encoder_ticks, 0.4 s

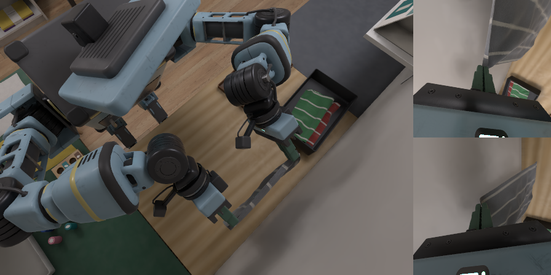R joints 151 20 -99 89 -101 72 -14, 615 -44 457, 76 9 -65, -65 9 -75, 2. L joints 132 31 -74 96 62 -96 -35, 613 161 456, 75 8 -65, -66 9 -75, 1. Torso joints 427. Base. Camera 583 -85 1004, -24 23 -94, 69 72 0
3762,2272,925,3058,902,2868,1889,2,3555,2403,1212,3140,2751,958,1653,1,427,0,0,2048

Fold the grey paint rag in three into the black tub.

3762,2270,925,3057,902,2869,1889,4,3554,2405,1212,3141,2750,959,1653,1,427,0,8,2048
